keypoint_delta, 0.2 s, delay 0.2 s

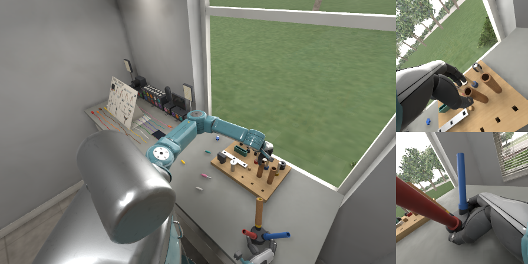R 201 846 306, 6 37 93, 100 0 -6, 60, tips 15 9 124, 24 85 125, 7 84 125. L 275 705 596, 0 100 0, -71 0 -70, 41, tips 15 -19 124, 24 -75 126, 6 -75 126. Base. Camera 863, -4 65 76, 100 6 0

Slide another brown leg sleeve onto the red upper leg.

R500500500515500499485500501t501521497i499490499m499488498 L499531500507501505496501494t500495500i500505500m500504500
